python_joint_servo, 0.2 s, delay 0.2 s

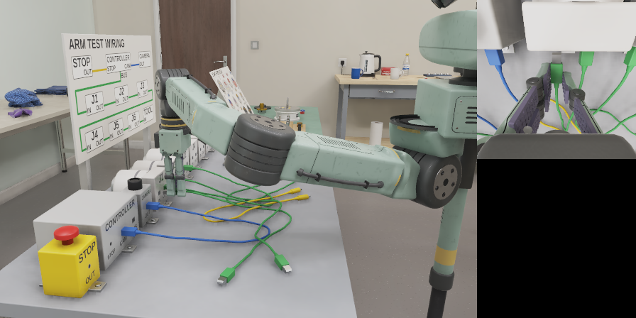R joints -38 103 80 92 -104 -100 -56, 747 -89 57, 0 0 -100, 0 -100 0, 15. Torso joints 578. Base. Camera 461 804 398, 15 -95 -28, -99 -15 0
arm.servo_j([-0.658, 1.799, 1.389, 1.601, -1.811, -1.743, -0.982])
arm.gripper.move(0.015)
torso.move(0.578)
base.move(0.000, 0.000, 0.000)

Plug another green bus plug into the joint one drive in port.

arm.servo_j([-0.662, 1.794, 1.394, 1.606, -1.803, -1.737, -0.986])
arm.gripper.move(0.000)
